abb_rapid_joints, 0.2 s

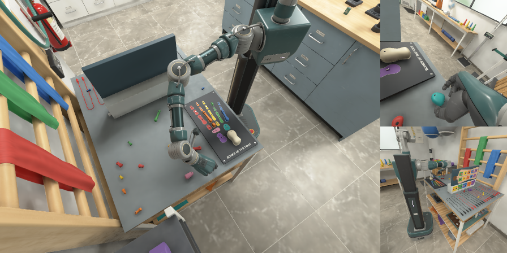R joints 83 68 -102 65 137 -66 -69, 528 -402 833, -17 13 -98, 60 80 1, 28, tips 15 17 124, 15 77 126, 7 43 74, -10 40 66, -22 39 59. Torso joints 636. Base. Camera 781 -508 1692, -48 6 -88, 16 99 -2
MoveAbsJ [83.2,68.2,-101.6,64.5,136.7,-65.9,-68.6], vmax, fine, tool0;
g_MoveTo 28.0;
Set_thumb [15.1,17.1,124.3];
Set_index [15.5,76.8,125.8];
Set_middle [6.6,43.3,73.7];
Set_ring [-9.6,39.8,65.6];
Set_little [-21.7,39.2,59.4];
Set_torso [636.4];
Set_base [0.0,0.0,0.0];

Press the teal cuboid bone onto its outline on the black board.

MoveAbsJ [81.6,67.8,-101.3,64.2,137.1,-64.8,-69.7], vmax, fine, tool0;
g_MoveTo 27.8;
Set_thumb [15.3,16.9,124.3];
Set_index [15.5,76.9,125.8];
Set_middle [6.6,43.3,73.4];
Set_ring [-9.6,39.8,65.1];
Set_little [-21.5,39.2,58.9];
Set_base [-0.1,0.1,0.0];
